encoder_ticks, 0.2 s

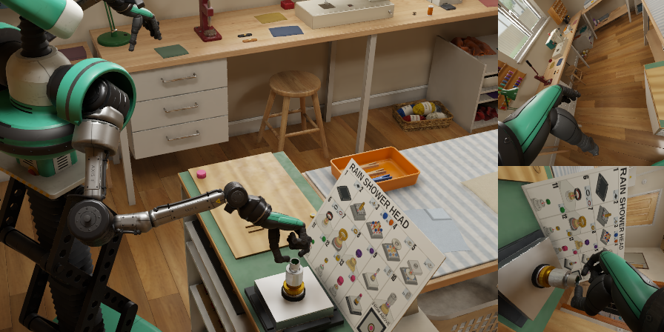R joints -47 22 64 114 27 -54 -22, 123 -715 162, -26 -57 -78, 92 -40 -1, 13, tips 18 27 107, 17 65 108, 6 45 65, -10 41 59, -22 41 53. L joints 77 36 -53 117 54 -108 62, 453 88 404, 0 0 -100, -100 0 0, 96, tips 15 12 123, 21 -106 124, 4 -106 125, -13 -107 122, -28 -104 102. Torso joints 390. Base. Camera -844 -1313 1189, 66 50 -56, 61 -80 0
1518,2295,2775,3348,2357,1431,1797,13,18,27,107,17,65,108,6,45,65,-10,41,59,-22,41,53,2919,2452,1449,3378,2665,821,2750,96,15,12,123,21,-106,124,4,-106,125,-13,-107,122,-28,-104,102,390,0,0,2048

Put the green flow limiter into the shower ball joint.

1519,2301,2782,3376,2367,1396,1810,15,18,25,107,17,68,108,6,44,69,-10,40,63,-21,39,55,2919,2453,1449,3378,2665,822,2750,96,15,12,123,21,-106,124,4,-106,125,-13,-107,122,-28,-104,102,390,0,0,2048
